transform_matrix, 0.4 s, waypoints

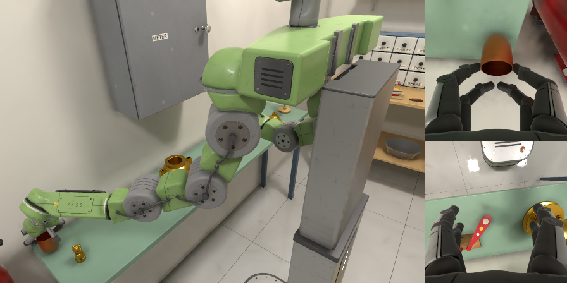R 413 -199 135, -1 9 -100, 8 99 9, 126, tips 18 -74 147, 18 74 147, -18 74 147, -18 -74 147. L 663 506 79, 59 0 -81, -1 100 0, 51, tips 19 34 146, 18 -33 146, -18 -10 141, -18 10 142. Base. Camera -228 631 788, 57 -66 -50, -77 -63 -4
right matrix: -0.997 0.081 -0.009 0.413 0.079 0.992 0.094 -0.199 0.016 0.093 -0.995 0.135; gripper: 0.126; thumb: 0.018 -0.074 0.147; index: 0.018 0.074 0.147; middle: -0.018 0.074 0.147; ring: -0.018 -0.074 0.147
left matrix: -0.810 -0.007 0.587 0.663 -0.006 1.000 0.005 0.506 -0.587 0.000 -0.810 0.079; gripper: 0.051; thumb: 0.019 0.034 0.146; index: 0.018 -0.033 0.146; middle: -0.018 -0.010 0.141; ring: -0.018 0.010 0.142
base: 0.000 0.000 0.000

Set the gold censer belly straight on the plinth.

right matrix: -0.997 0.081 -0.008 0.413 0.079 0.992 0.095 -0.199 0.016 0.094 -0.995 0.135
left matrix: -0.810 -0.007 0.586 0.662 -0.006 1.000 0.004 0.506 -0.586 0.000 -0.810 0.095; gripper: 0.038; thumb: 0.019 0.026 0.146; index: 0.018 -0.021 0.145; middle: -0.018 -0.019 0.144; ring: -0.018 0.019 0.144
